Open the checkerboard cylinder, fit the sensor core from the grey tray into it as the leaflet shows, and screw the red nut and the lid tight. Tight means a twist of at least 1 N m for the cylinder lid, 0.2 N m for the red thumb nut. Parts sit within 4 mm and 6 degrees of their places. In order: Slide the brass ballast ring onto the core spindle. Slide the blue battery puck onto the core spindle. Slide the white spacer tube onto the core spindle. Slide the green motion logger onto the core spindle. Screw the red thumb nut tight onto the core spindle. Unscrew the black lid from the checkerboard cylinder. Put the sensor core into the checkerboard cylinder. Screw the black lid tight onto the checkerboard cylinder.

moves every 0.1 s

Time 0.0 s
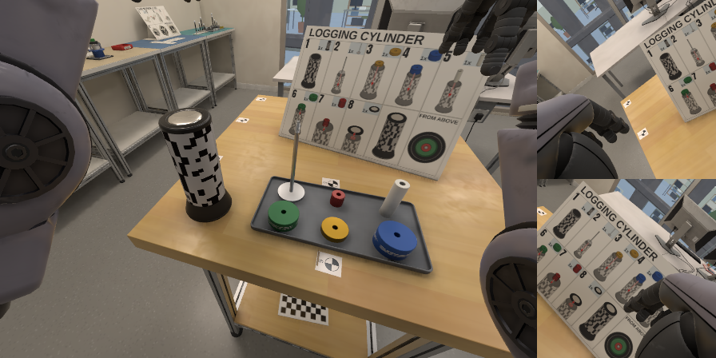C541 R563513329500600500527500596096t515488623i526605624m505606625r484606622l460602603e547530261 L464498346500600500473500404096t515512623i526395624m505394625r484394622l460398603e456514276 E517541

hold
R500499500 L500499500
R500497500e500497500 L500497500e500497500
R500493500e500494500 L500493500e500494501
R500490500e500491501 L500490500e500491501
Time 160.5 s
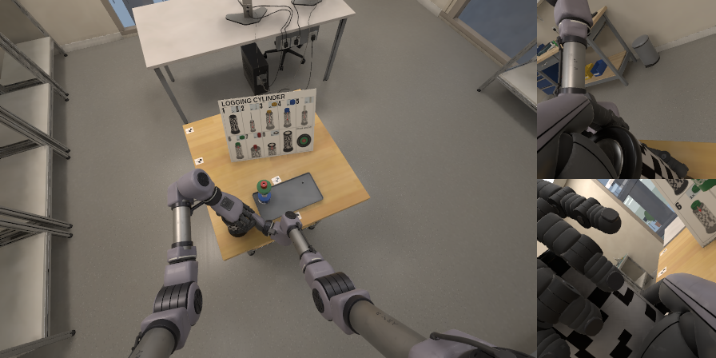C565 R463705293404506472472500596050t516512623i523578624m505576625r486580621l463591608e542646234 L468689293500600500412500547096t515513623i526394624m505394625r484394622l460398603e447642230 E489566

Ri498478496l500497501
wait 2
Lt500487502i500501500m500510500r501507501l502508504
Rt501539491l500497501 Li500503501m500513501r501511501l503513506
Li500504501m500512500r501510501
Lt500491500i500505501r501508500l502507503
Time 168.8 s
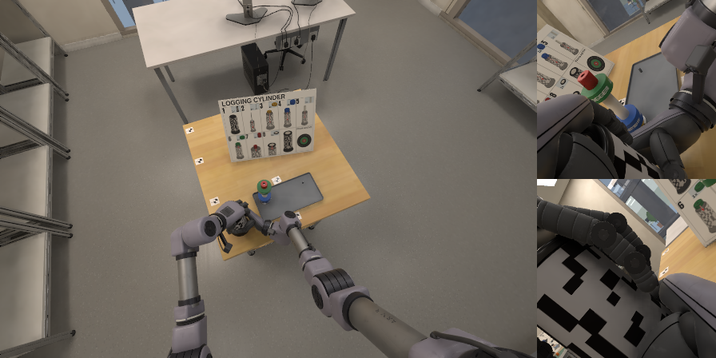C566 R462708293405505470470499595042t516516622i523575624m505570624r487575622l463588608e542648238 L472696293499600500440500420079t517504625i524412626m505409626r485407622l463408608e456653196 E489566

hold
hold
Rt501536491r500495499l501495501 Lt497495501m500501500r500503501l500502501
L499498500499501500500t500499500m500499500r500499500l500501500
L497488500499507500500t500501500i500499500l500499500
L496475501500513499500m500499500
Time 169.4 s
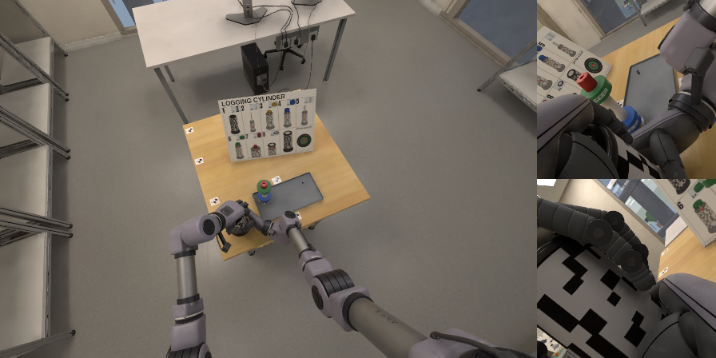C565 R462705293404506472471499596042t515516622i523575624m505570624r487575622l463588608e541646235 L472692292499600499435499424080t518505625i524412626m505408626r485406622l463410609e453651197 E489566

Rl501494501 L495470502501516499500t498501500i500498500m500498500r500499500
L496471502500517500500t499502500i500496500m500496500r500497500l499495498
L496474502499517500500t499506499i501490500m500491500r499493500l498493497
L497479503499517500500t499506498i501487499m500489499r499491500l498491496
L498486503500517500500i501488499m500490500r499492500l498492496
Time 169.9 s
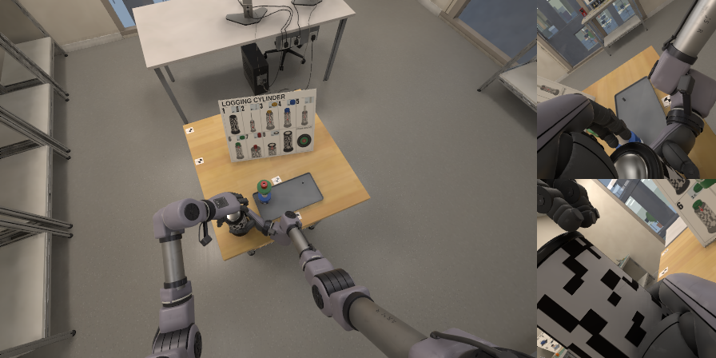C566 R462708293405505470470499595042t515516622i523575624m505570624r487575622l464587608e542648238 L469680294499600500415499447095t516510624i525401626m505400626r484400622l461402606e448652208 E489566

L499491504500517499500m500494500r499494499
L499495504499517499500
L498496504500516500500
L499496504500516500500
Rt500536492i499481497r501494499l501494501 L499497503500517500500
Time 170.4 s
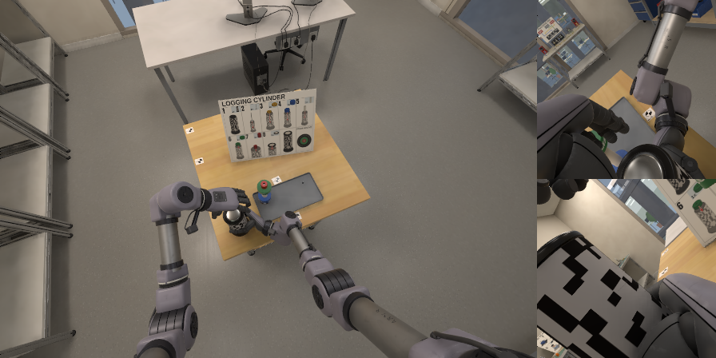C566 R462708293405505470470499595042t515516622i523575624m505570624r487575622l464587608e542648238 L468676296500600500403500476096t516512623i526395624m505394626r484394621l460398603e445649218 E489566

L499496504500517500500
L499496503500515500500
L500498502500509500500
hold
hold
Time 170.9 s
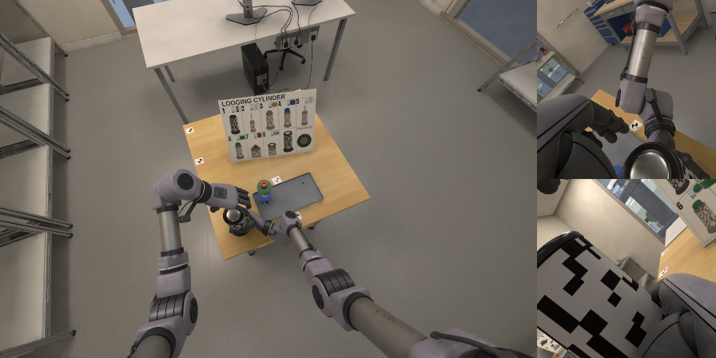C565 R463706293404505471471499596042t515516622i523575624m505570624r487575622l464586608e541646236 L468672297500600500400500499096t516512623i526395624m505394626r484394621l460398603e444644225 E489566

hold
Rl500494501
Rl500494501 L500500500r500504501
Rl500494501 Lr502525500l503513505
Rl500494501 Lr505558480l509543503
Rl500494501 Lr504560454l513562480
Rl500494501 Lr502536448l509548453
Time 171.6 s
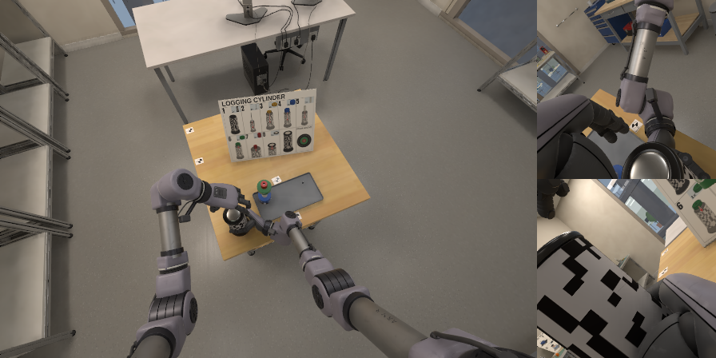C565 R463706293404505471471499596042t514516622i523575624m505570624r487575622l464586608e541645236 L468672297500600500400500499096t516512623i526395624m505394626r489451602l469441605e444644225 E489566

Rl500494501 Lr500510465l504522457
Rl499494502 Lr500499488
Rl499494502 Lr500500496l500499493
Rl499494501
Rl499494501 L501502499500502500500t499492502i500505501m500502500
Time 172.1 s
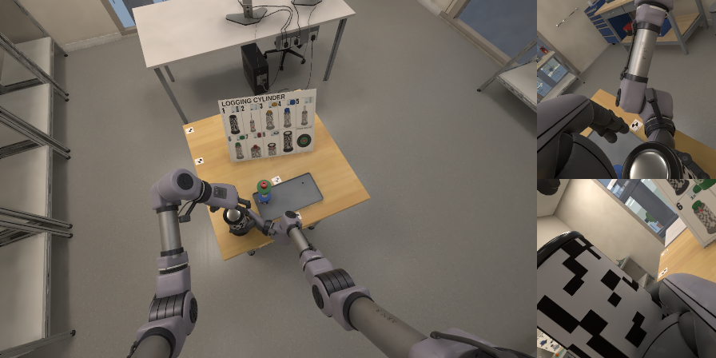C565 R463706293404505472471499596042t514516622i523575624m505570624r487575622l464587608e542646236 L468672297500600500400500499096t516512623i526395624m505394626r489460567l473463560e444644225 E489566

Rl499494501 L504508496500508500500t499491502i499507501m500505500
Rl499494501 L506513494499513500500i499507500
Rl499494501 L504514494499516500500i500504500m500504499
Rl499494501 L502513497500515500500m500504500
Rl499494501 L501507499500508500500m500504500
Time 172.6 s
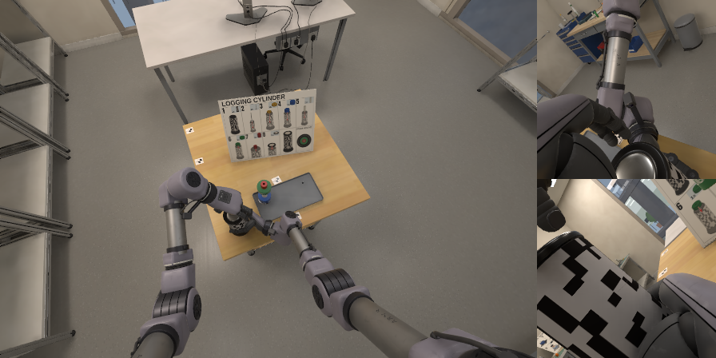C565 R463706293404505472472499596042t514516622i523575624m505570624r487575622l464586608e542646236 L470678295500600500402500522087t515503625i525403625m505400625r489460566l473463560e446643227 E489566

Rl499494501 Lt500495501i500503501m500502501r500500499l500500499
Rl499494501 L500500500t500500499i500500501m500501500
Rl498494501 L500501499500500500500t500498500i500502500m500501499
Rl498494501 Lt500492501i500504500m500505500r500500498l500499498
Rr501494498l498494501 Lt500499500i500499499m500501500r500500501l500500501
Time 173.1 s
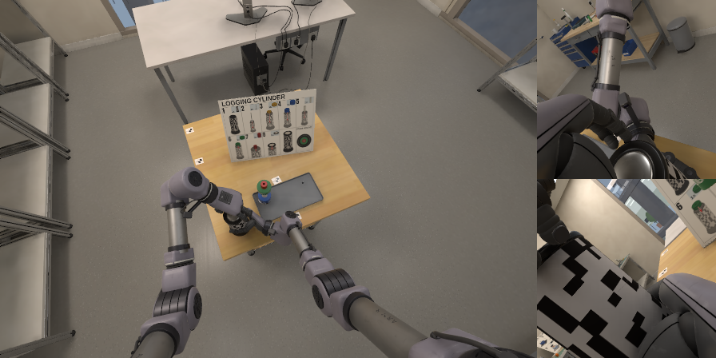C565 R463706293404505472472499596042t514516622i523575624m505570624r487575622l464586608e542646236 L470679295500600500403500524077t515498625i525407626m505405625r489460565l473462558e447643227 E489566

Rl498493501 Lt500498499i500500499m500503500r500500501l500500501
Rl498493501 L501500500t500505499i500503500m500505500
Rl498493501 Lm500505500
Rl498493501 Li499505500m500505500
Rl498493501 Li500504500m500505500
Rl498494501 Li500504500m500505500
Rl498494501 Lt500498500i500500499m500501500
Rl497494501 Lt501487501i500505500m500505499r500500499l500500499
